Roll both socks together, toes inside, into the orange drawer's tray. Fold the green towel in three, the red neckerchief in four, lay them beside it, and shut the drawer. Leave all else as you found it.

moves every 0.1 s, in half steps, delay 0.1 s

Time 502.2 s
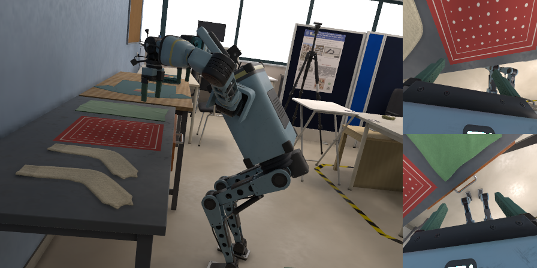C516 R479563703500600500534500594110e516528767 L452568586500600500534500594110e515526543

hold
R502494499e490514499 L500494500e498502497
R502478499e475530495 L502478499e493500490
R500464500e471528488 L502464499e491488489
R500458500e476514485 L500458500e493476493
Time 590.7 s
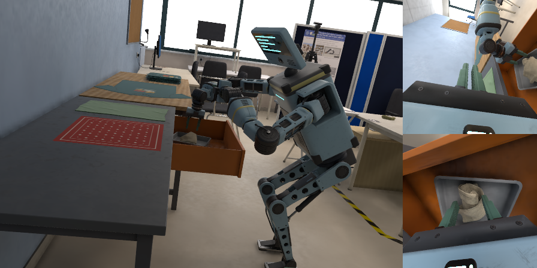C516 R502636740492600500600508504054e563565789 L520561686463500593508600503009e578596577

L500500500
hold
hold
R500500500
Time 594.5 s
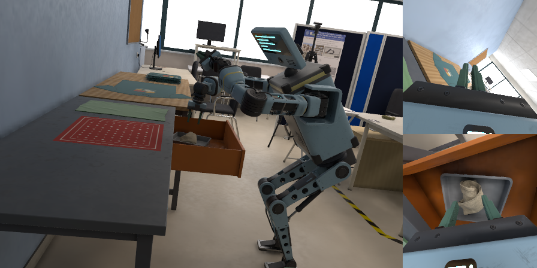C516 R503628740492600500600508504054e563561790 L493520697435480573563431537009e560558592

L479522502502488448500
L487526502498488451500
L496528501497490452500
Re500502500 L502530499495490450500e503452512
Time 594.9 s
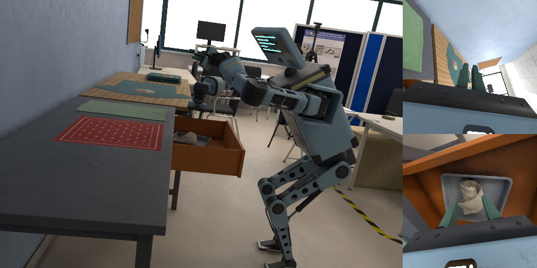C516 R503628740492600500600508504054e563561790 L488525697426506567529413539009e559548595

L509532496494490451500e506448513
L513536491494488451500e507458510
L516544484493486450500e507462510
L519548478492484448500e508462509
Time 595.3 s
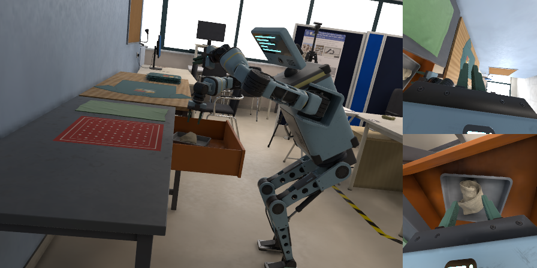C516 R503628740492600500600508504054e563561790 L490532696429535561492410543009e560538598

L519556468489480447500e509468506
L522564457488476446500e506478506
L521572442488470443500e503484505
L520576433487466444500e503492501
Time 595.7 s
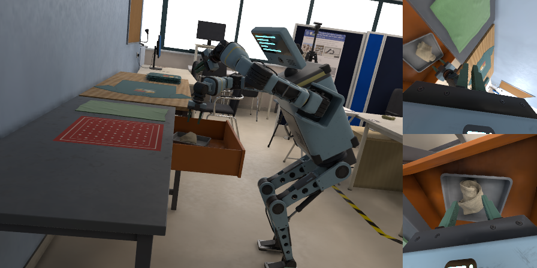C516 R503628740492600500600508504054e563561790 L495544689441565547451424544009e562532599

L519574427486464447500e502496499
L519568427485464452500e502500496
L520562426485466457500e499504496
L523556429486466461500e499502496
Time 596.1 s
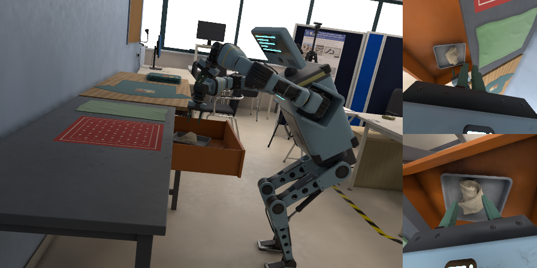C516 R503628740492600500600508504054e563561790 L499560674462589527417455531009e562531598

L521550435485468464500
L520540443485472471500
L518536447488476475500
L518530454489480476500
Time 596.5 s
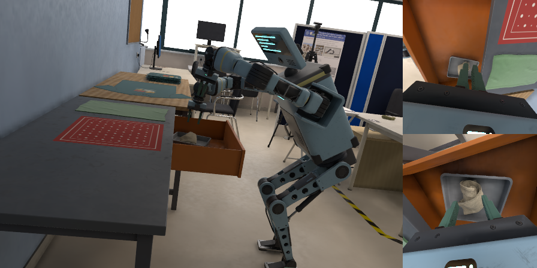C516 R503628740492600500600508504054e563561790 L504571660483598511403481513009e562532597

L516522463489482481500
L514516471491486487500
L510512479493490490500
L507508486496492493500
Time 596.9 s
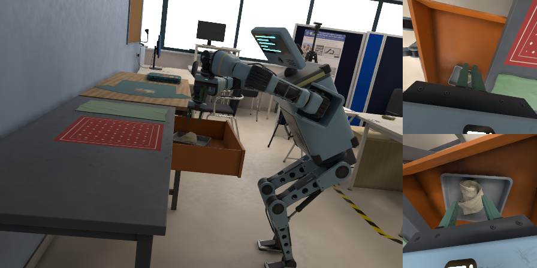C516 R502628740492600500600508504054e563561790 L507577651496600502400496500009e562534596

L503504493498496497500
hold
hold
R502466499501486497500 L500500500500500500503
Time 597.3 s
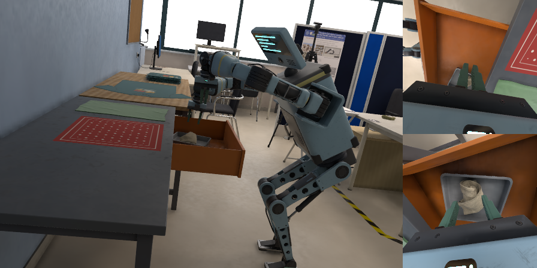C516 R503628740492600500600508504054e563561790 L508578649500600500400500496009e562534596

R504434495501470497500 L500500500500500500505
R503418491501464497500e498460497
R503424486502464496500e496460491 L500500500500500500503
R500426478502462496500e488464479
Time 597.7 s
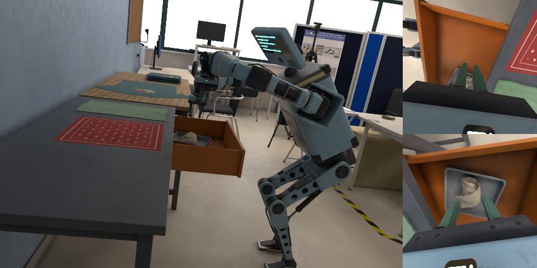C516 R503617739494600499597506522054e563556790 L508578649500600500400500496014e562534596

R497428473502464496500
R493432464502464496500
R490434456502464496500 L501498502500500500505
R489446447502464496500
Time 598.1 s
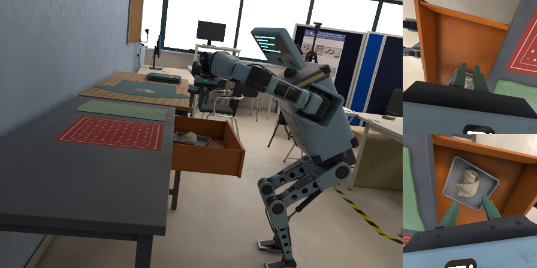C516 R502601733497600499588503548054e561548785 L508578649500600500400500496017e562535596

R488452443503464498497 L500500500500500500503
R501456444502466499500
R516456448500468500500e492474467
R521460452500470500500e494474470
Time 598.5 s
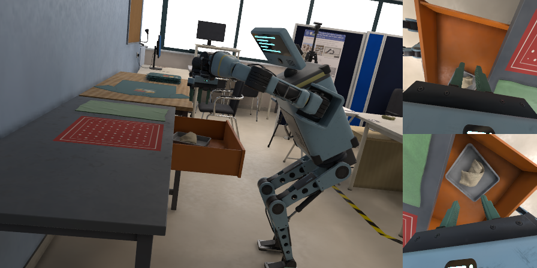C516 R500590721500600500571500570051e556544773 L508578649500600500400500496025e562535596

R523462451500470500495e498474472 L500500500500500500505
R523462451500470500500e497478471
R519458453501466502500
R513474469501444502500
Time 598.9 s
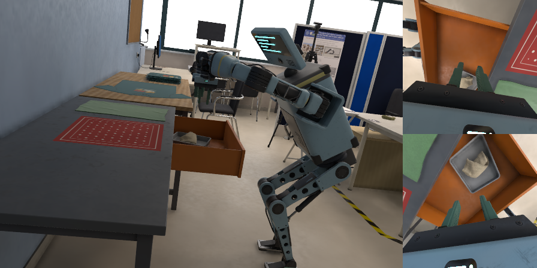C516 R505581711500600500553500585046e556538767 L508578649500600500400500496030e562535596

R504494492500422500500 L500502500500500500505
R498502501500410500500
R498502501501408502500e500502500 L498500501500500500503
R500500500501408502500 L500500500e503496498
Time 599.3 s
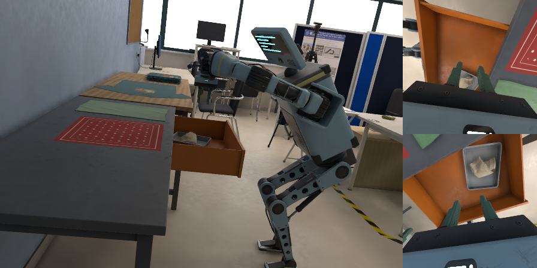C516 R506577707500600499503501600046e555538764 L508578649500600500400500496035e562534596

R502498499501410502500
R500500500501408502500
R500502500503408501500 L500502500500500500505
R500500500501408502500
